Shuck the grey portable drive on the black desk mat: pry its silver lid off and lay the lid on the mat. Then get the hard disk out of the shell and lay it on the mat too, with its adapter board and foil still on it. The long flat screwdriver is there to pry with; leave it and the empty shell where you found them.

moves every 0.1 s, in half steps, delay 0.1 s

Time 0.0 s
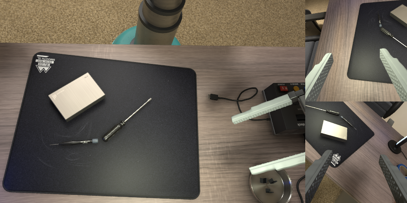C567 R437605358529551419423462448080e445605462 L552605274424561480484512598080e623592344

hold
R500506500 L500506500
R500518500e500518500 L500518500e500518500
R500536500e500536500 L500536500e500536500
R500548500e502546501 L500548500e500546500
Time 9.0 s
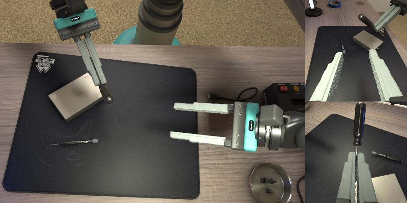C567 R490629310542552425411509455002e430598411 L524617288411541522515481597044e616604330

R486484511482472500500 L445484528517518515500
R486486511484474501500 L435482534522520518500
R489488508487478500500 L431482536524522519500
R497494505491486500500 L442484529519518515500
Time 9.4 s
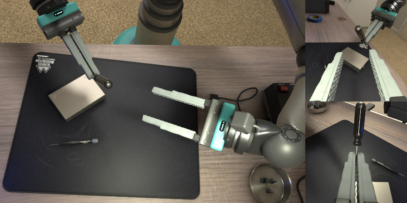C567 R486626312556543429421501439002e427593416 L511614295412526540532469590044e607608324

R501498503 L463490519511512510500
L485496508504506505500
hold
hold
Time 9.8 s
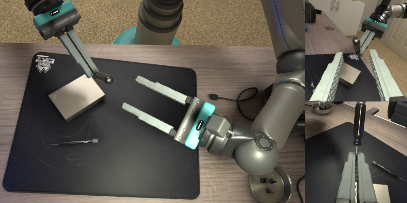C567 R486626312559541430423500436002e428597417 L504612298414517549541465584044e598614321

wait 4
L503500499
hold
hold
hold
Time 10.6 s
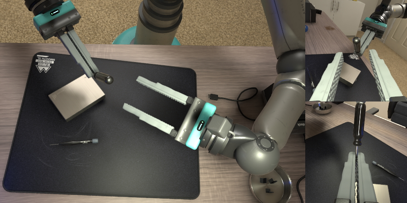C567 R486625312559541430423500436002e428596417 L505612298414517548541465584044e598613321

L480504512500500500484
L461508523
L448512531
L445514532
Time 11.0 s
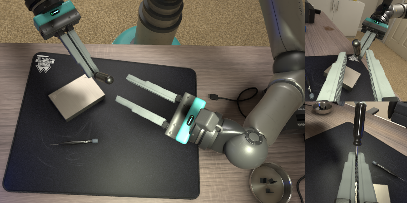C567 R486626312559541430423500436002e428596417 L499613301414517548541465584028e597615321

L450512531
L458510523
L477506513
L493502505
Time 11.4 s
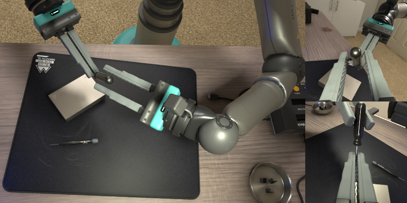C567 R486625312559541430424500436002e428596417 L490616308414517549541465584028e592618321

L500500500
L500500500500500500472
hold
hold
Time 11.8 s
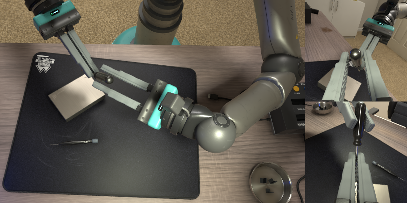C567 R486625312559541430424500436002e428596417 L489616308414517548541465584024e592619321

hold
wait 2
R500498500500500500520
hold
hold
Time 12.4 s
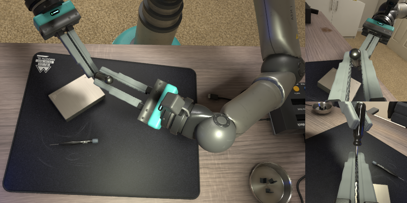C567 R486626312559541430423500436002e428596417 L489616308414517549541465584014e592619321

hold
hold
hold
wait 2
R487492516500500500508
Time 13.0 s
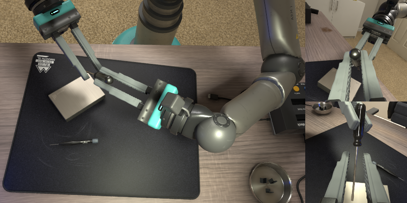C567 R486625312559541430423500436022e428596417 L489616308414517549541465584014e592619321

R474484532
R465476541
R464476542500500500540 L502500496
R467482537503508499540 L504498484498500495500
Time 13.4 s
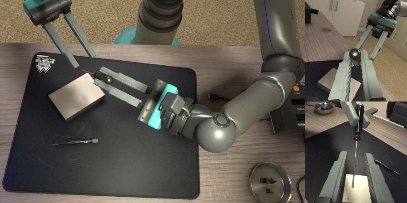C567 R480621319558541430423500436034e426595424 L489616308414517549541465584014e592619321

R473492526505516498535e491468538 L504496471495500488500
R485504508507522499500e492454516 L504496466494502486500
R493512496507526499500e494450499 L506496467494502486500
R499514493507526499500e497468492 L506496467494502486500
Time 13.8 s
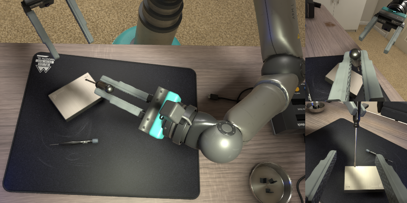C567 R476621323549543425416502446070e424589432 L490615302416525549539465585014e589615318

R501512494507524499500e501498489 L506494467494500486500
R500516491509530500500e505540491 L505496464494500486500
R498522487512540499500e511568483 L510496455491502482500
R495524484512548499500e515566467 L511492449490504479500
